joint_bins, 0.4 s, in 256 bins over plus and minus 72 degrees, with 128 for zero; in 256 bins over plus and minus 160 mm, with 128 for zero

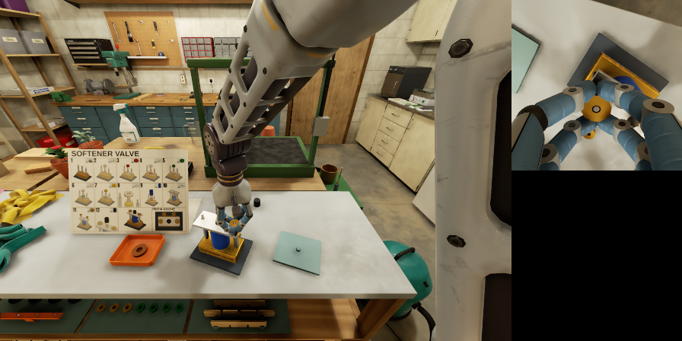R joints -34 15 119 0 45 -72, 644 250 151, 1 1 -100, -27 96 0, 0, tips 19 -7 147, 18 7 147, -18 7 147, -18 -7 147. Torso joints 439. Camera 288 190 551, 84 0 -54, 0 -100 0

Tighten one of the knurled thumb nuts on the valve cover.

128 128 128 128 128 213 0 128 128 128 128 128 128 128 128 128 128 128 128 128
